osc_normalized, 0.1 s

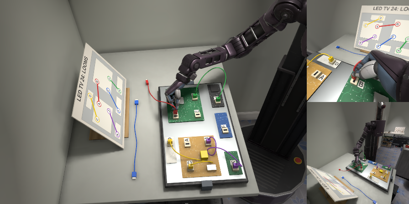R 407 -430 117, 44 43 -79, 63 -78 -8, 0, tips 13 33 105, 14 45 106, 5 38 53, -8 36 47, -18 35 43. Base. Camera 1019 -71 1040, -50 -38 -78, -55 83 -6

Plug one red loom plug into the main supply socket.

[0.004, -0.003, -0.006, -0.009, -0.011, 0.069, 1.00, 0.000, 0.000, 0.000, 0.000, 0.000, 0.000, 0.000, 0.000, 0.000, 0.000, 0.000, 0.000, 0.000, 0.000, 0.000, 0.000, 0.000, 0.000]
